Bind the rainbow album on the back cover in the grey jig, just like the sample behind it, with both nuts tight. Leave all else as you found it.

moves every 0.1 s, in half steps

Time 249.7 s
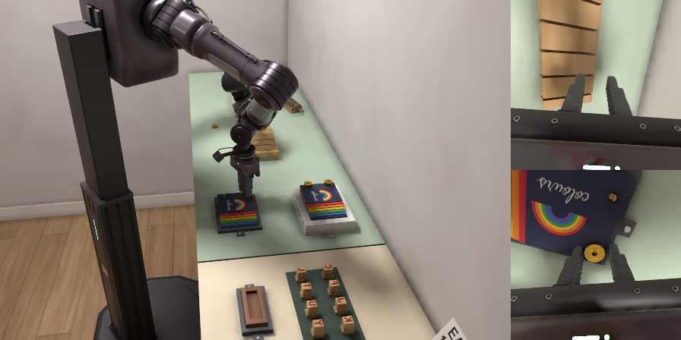C530 R489718589500600500446500584033e508604529 L504697673546585525586450512028e430600710

hold
R498500499
hold
R497498500500500500467
R499498502
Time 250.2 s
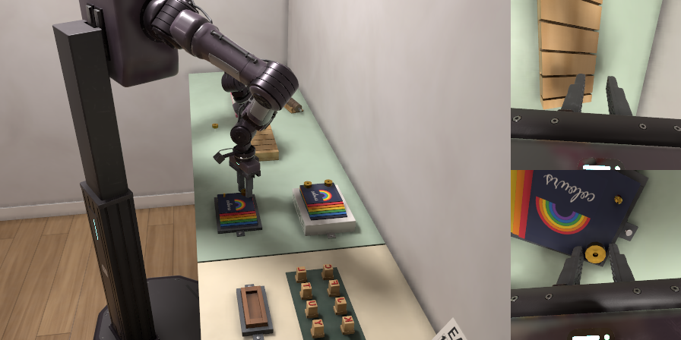C530 R489718588500600500444500583033e508604529 L504697673546585525586450512028e430600710

hold
hold
hold
hold
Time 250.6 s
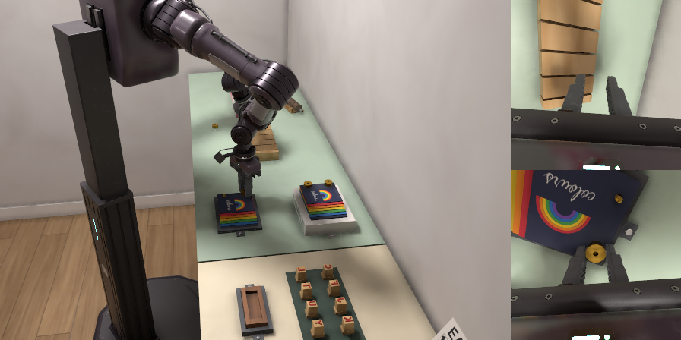C530 R489718588500600500444500583024e508604529 L505697673546585525586450512028e430600710

R497498500501510498500
R497498500501550498500
R496498499500588500500
R496498499500602500500
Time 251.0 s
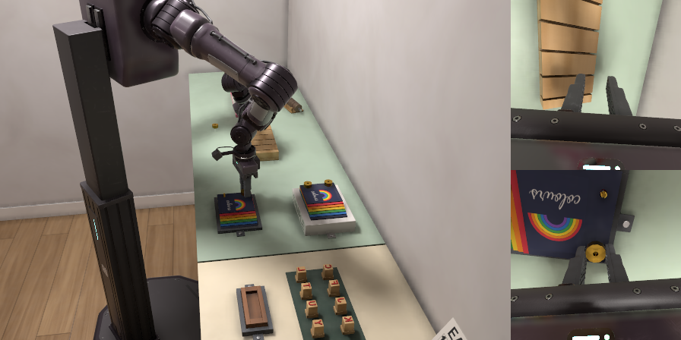C530 R489718588500600500475500597024e507605528 L505697673546585525586450512028e430600710

R496498499500606500500
R496498499500608500500
R496498499500608500500e495504496
R496498499500606500500
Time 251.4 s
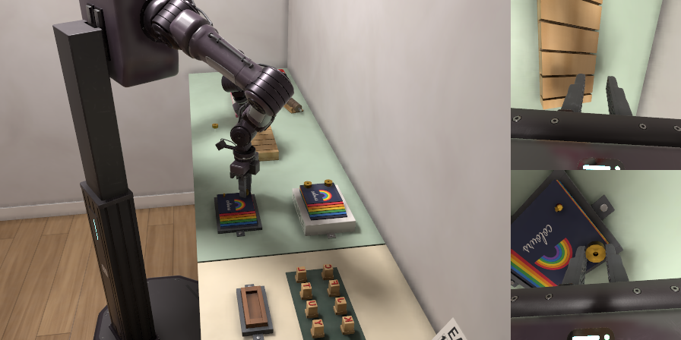C530 R489718588500600500552500586024e505606526 L504697673546585525586450512028e430600710

R496498499500608500500
R494498501500610500500
R496498499498600499500
R495498496498558499500
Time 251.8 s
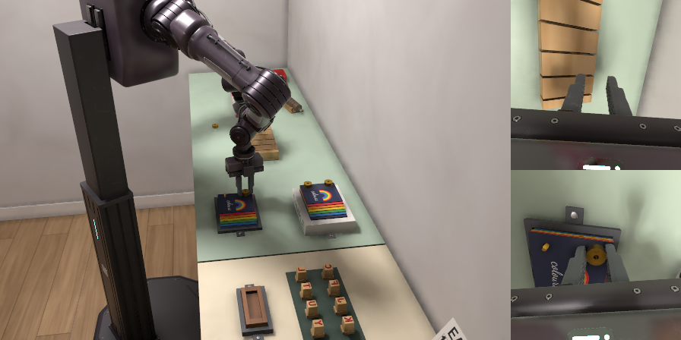C530 R489718588500600500597500525025e503608524 L505697673546585525586450512028e430600710

R495500496500522500500
hold
hold
R492498497499544502500
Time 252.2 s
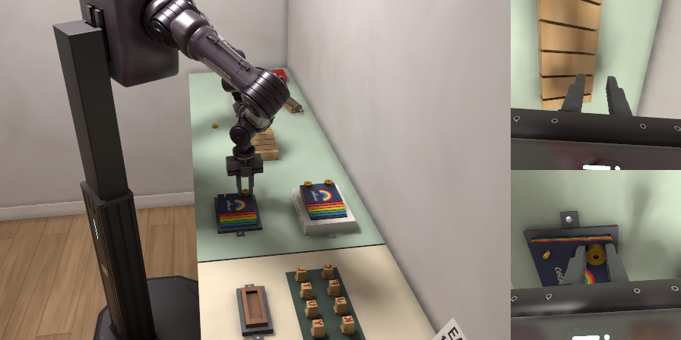C530 R489718588500600500599500516025e503608524 L505697673546585525586450512028e430600710

R492498497499588502500
R492500497500602500500e496504499
R493500500500598500500
R494498501500562500500
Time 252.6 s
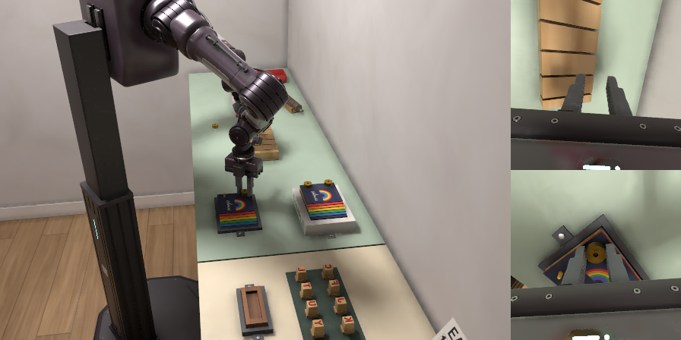C530 R488718587500600500586500450025e501608523 L505697673546585525586450512028e430600710

R494498501500522500500
hold
hold
R496498502500502500512 L497498500500500500508
hold
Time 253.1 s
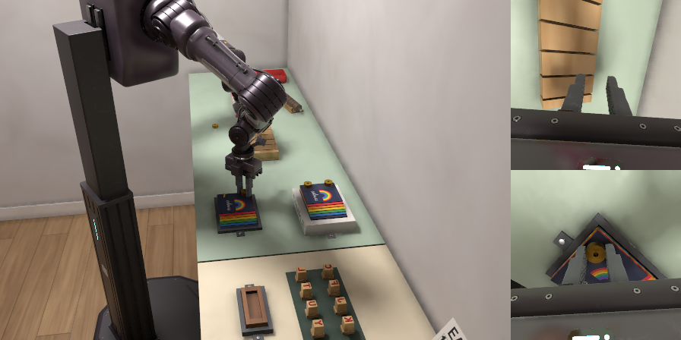C530 R488718588500600500582500442024e501609523 L505697673546585525586450512028e430600710

hold
hold
hold
R498500499
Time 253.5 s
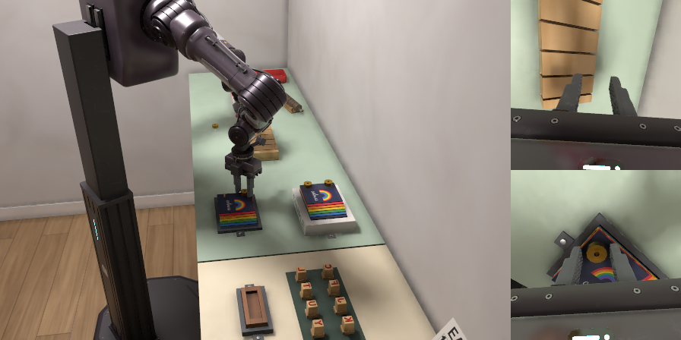C530 R488718588500600500581500442036e501609523 L504697673546585525586450512036e430600710

R498498499 L496500502498498499500
R498492499 L484500511492488501500
R497482500 L469502524484476505500
R497470500 L447506543472458511500
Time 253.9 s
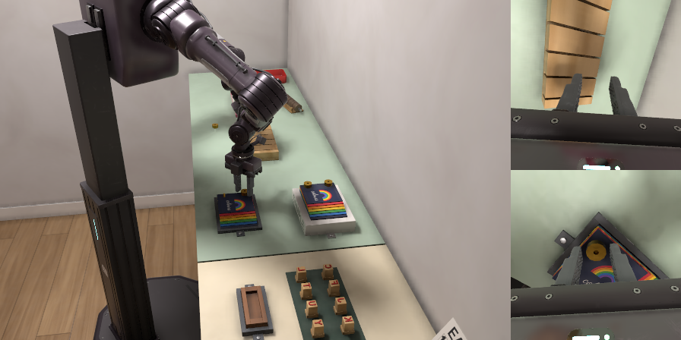C530 R488716588500600500581500442036e501608523 L502697675543587524585452523036e427601712

R497462500 L431508558464440515500e445514533
R499468502 L421510568461428518500e442514531
R497478500 L419512571464422518500e441512528
R498488499 L421514575468418516500e441510525
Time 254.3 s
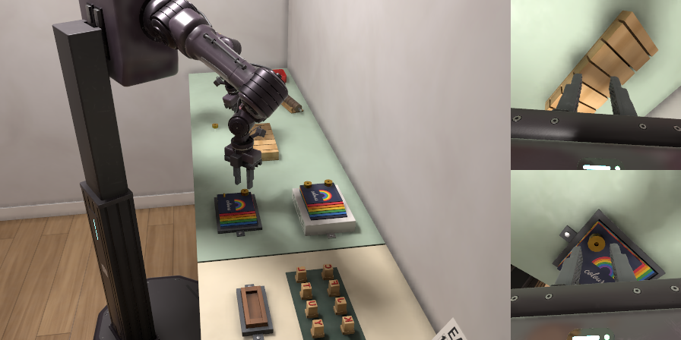C530 R488710588500600500581500442036e502605521 L486699690521597514563476573036e413604719

L424514578473414512500e438508523
L426516585478410509500e434508521
L428518589482406507500e437506517
L428518589485406506500e442504514
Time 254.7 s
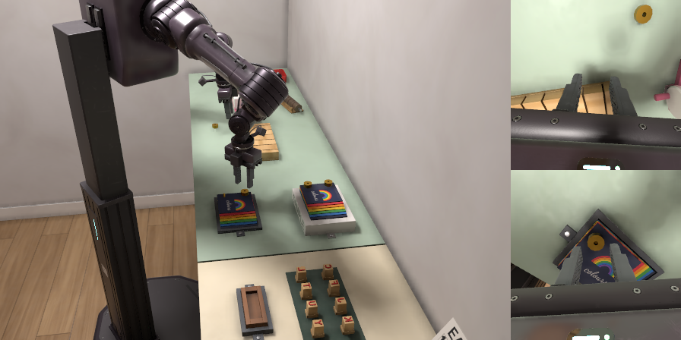C530 R488709588500600500581500442036e502605521 L470703708507600506502494600036e399606724

L429518587488410506500e448504509
L442524574491422506500e465506503
L455530556494440505500
L474528531498466503500
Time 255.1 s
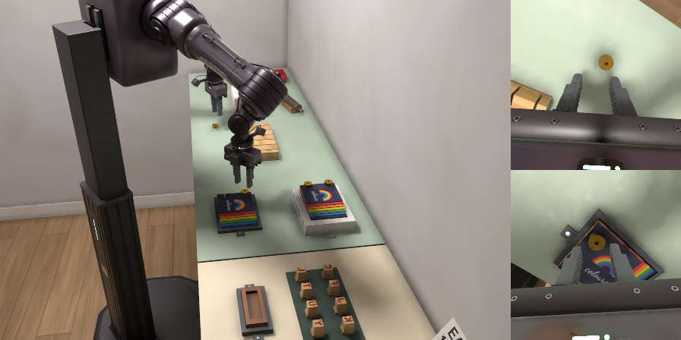C530 R488709588500600500581500442036e502605521 L458708723501600501450500587036e390607725

L489522512499486502500
L497512500
hold
hold
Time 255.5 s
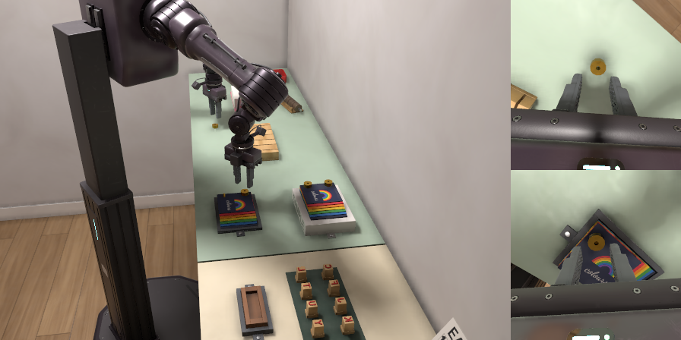C530 R488709588500600500581500442036e502605521 L456712726500600499441501581036e390608725

hold
hold
hold
L500500497
R500500497
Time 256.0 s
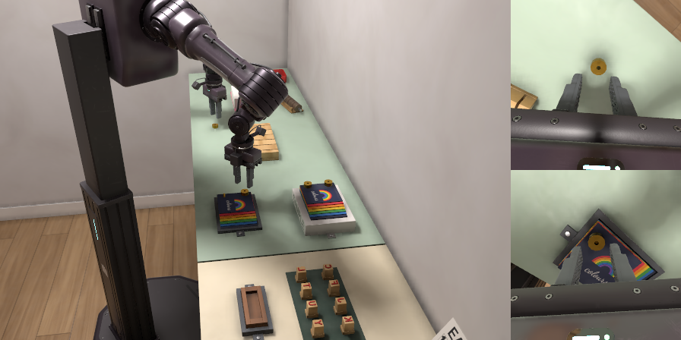C530 R488709588500600500581500442036e502605521 L456712726500600499441501581036e390608725

L498500496
hold
hold
L496510499
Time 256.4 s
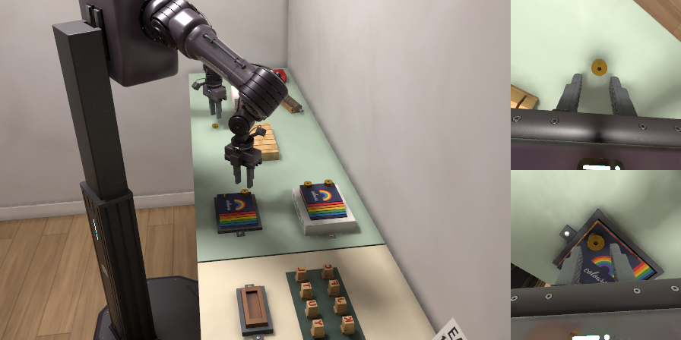C530 R488709588500600500581500442036e502605521 L456712725500600499441501581036e390609725

L494522501
L492532501
L490538500
L493536500
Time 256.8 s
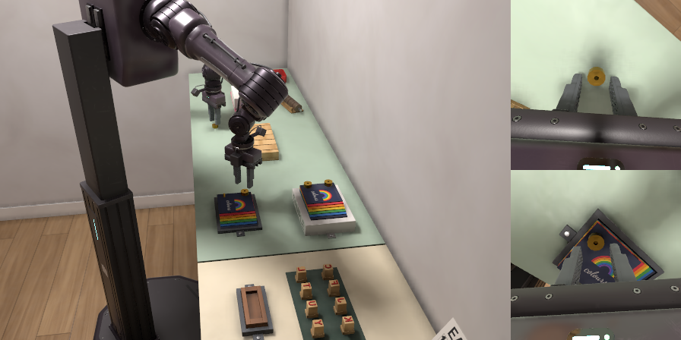C530 R488709588500600500581500442036e502605521 L455720726500600499441500581036e391611723

L497530500
L498522499
L498512499
L498504499
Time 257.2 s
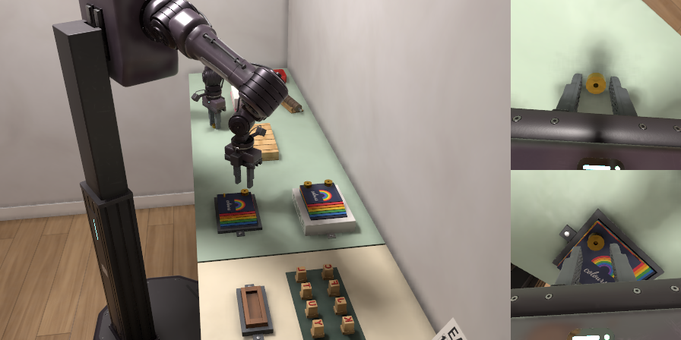C530 R488709588500600500581500442036e502605521 L455724726500600499441501581036e392614722

hold
hold
L498500499500500500464
hold
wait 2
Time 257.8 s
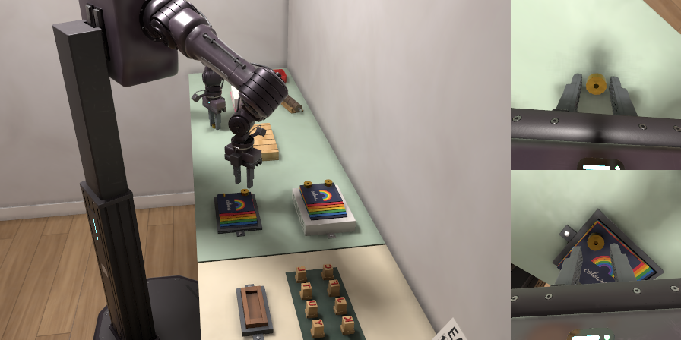C530 R488709588500600500581500442036e502605521 L455725726500600499441501581036e392614721

hold
hold
R498496499 L498496499
R506484502499500502500 L498484499
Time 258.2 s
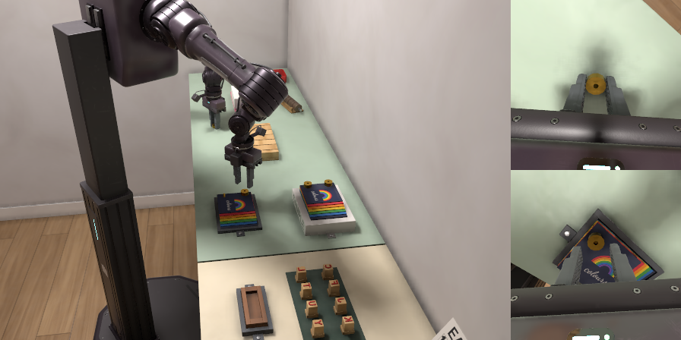C530 R488709588500600500581500442036e502605521 L455725726500600499441501581025e392614721

R515472504498500503500 L497466500
R518468503498500503500 L492440501502498497500
R516470502498500503500 L485420504504494495500
R509480502 L467412510508486489500e432452524
